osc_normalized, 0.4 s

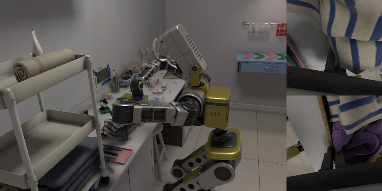R 389 -31 804, -1 0 -100, 100 -1 -1, 6. L 389 173 773, 0 0 -100, -54 -84 0, 2. Base. Camera -159 1219 1492, 35 -86 -37, -93 -36 -6

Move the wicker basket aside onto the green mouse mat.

[0.005, -0.001, 0.087, 0.002, -0.006, -0.001, 1.00, 0.000, 0.000, 0.000, 0.000, 0.000, 0.000, 1.00, 0.000, 0.000, 0.000]
